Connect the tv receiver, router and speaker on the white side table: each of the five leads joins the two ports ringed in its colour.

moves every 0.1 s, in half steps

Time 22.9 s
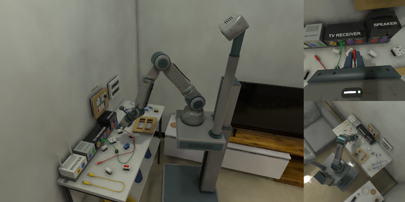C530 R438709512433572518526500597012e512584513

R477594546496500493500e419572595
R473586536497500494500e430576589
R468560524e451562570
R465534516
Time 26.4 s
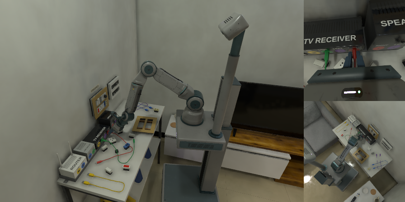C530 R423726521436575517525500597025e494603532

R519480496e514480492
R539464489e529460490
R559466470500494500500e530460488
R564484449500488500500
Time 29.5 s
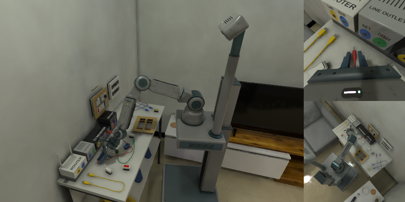C530 R416736459440574469455501589024e484623521

R503500500500500500496
hold
R500502500
hold
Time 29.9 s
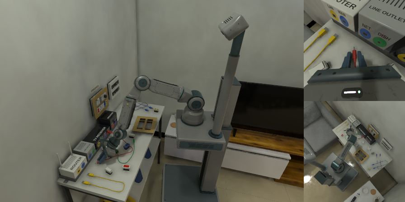C530 R416736459440574469455501589020e484623521

hold
R500500500500500500480
hold
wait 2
R501498501
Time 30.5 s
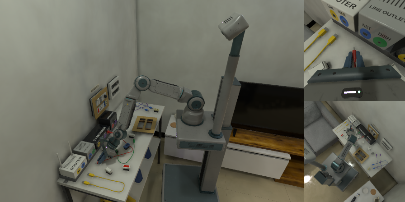C530 R416737459440574469455501589012e484624521

R501488501
R500474500
R500460500
R500452500
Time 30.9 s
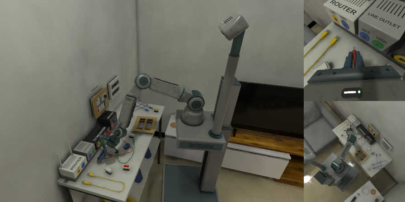C530 R416732459440574469455501589012e485619521

R500466500
hold
hold
hold
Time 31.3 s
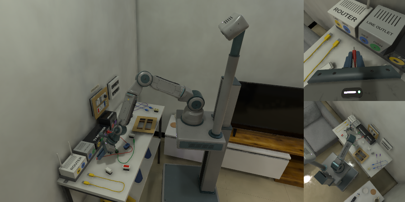C530 R416728459440574469455501589012e487616520

R515474519
R531448539
R542426554e539432559
R547422557500498500500e549426561
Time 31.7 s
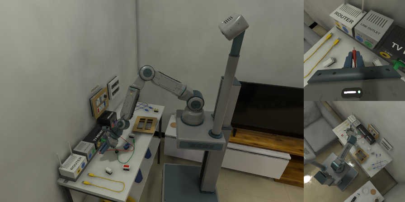C530 R421718466440574469455501589012e492607528

R550420560e560422556
R550418560e567426558
R550416560e576426552
R549416561e583424540
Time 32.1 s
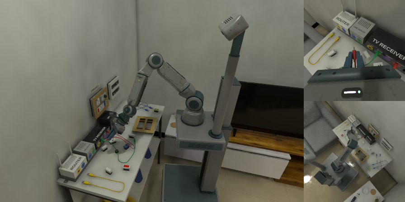C530 R432701479440574469454501589012e506591540

R550418560e589428534
R550418560e597434530
R549418561e605436522
R547418563e610442515
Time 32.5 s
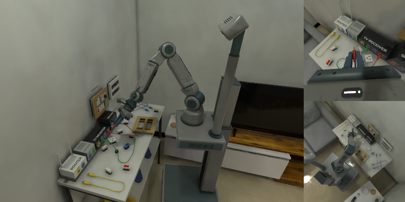C530 R442683492440574469454501589012e527576547

R541426571
R532438582
R513464597
R493488607501500501500
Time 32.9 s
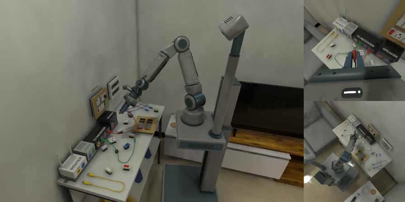C530 R449670509440574469454501589012e546569551

R478508611
R472520608e491522546
R471524606e481524542
R468526606
